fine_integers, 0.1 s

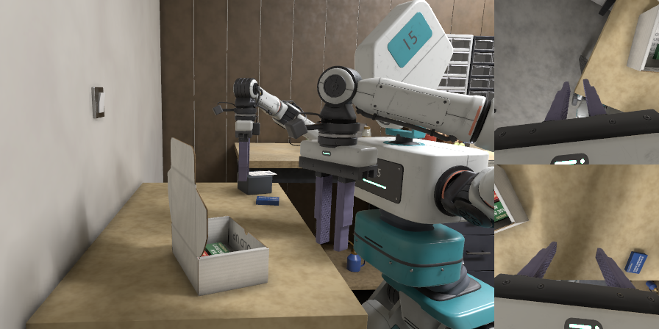R 420 -281 162, 0 0 -100, -34 -94 0, 87. L 421 280 161, 0 0 -100, 34 -94 0, 30. Base. Camera 741 846 404, -28 -94 -18, -96 28 2
41961,-28061,16217,30945,-5413,54,8683,42070,27956,16116,-30910,-5460,42,2972,0,0,0

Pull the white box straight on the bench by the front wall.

41895,-28131,16177,30949,-5421,2,8383,42028,27924,16156,-30906,-5459,4,2972,-3415,160,-1016
